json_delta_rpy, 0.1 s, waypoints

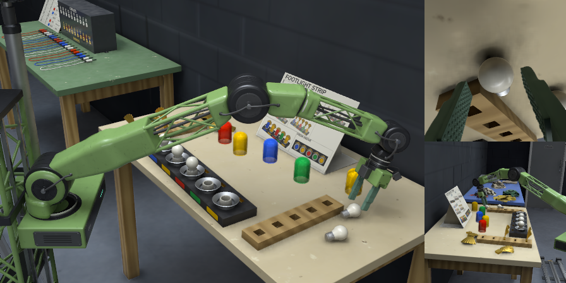R 1052 -51 44, -35 -14 -93, 35 -94 0, 58. Base. Camera 580 -1455 959, 0 90 -44, 100 0 0

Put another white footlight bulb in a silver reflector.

{"arm": {"position": {"x": -9.9, "y": -3.7, "z": -26.6}, "rotation": {"roll": 0.0, "pitch": 0.0, "yaw": -0.3}}, "base": {"forward": 0.1, "left": -0.3, "turn_left": 0.0}}
